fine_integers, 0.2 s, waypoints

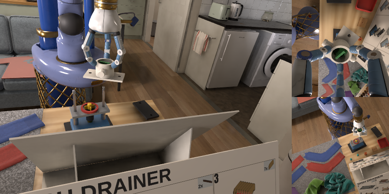R 482 -77 1051, 1 0 -100, 77 -64 0, 50, tips 0 -33 146, 29 17 146, -29 16 146. Base. Camera 980 -381 1285, -61 61 -52, 65 75 12
48170,-7710,105132,28412,13397,87,5027,0,-3314,14638,2854,1661,14631,-2898,1629,14622,0,0,0

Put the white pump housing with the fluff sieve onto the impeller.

47997,-11910,104709,25085,18899,-49,3570,0,-2312,14377,1654,762,14231,-1496,841,14176,18,8,-1
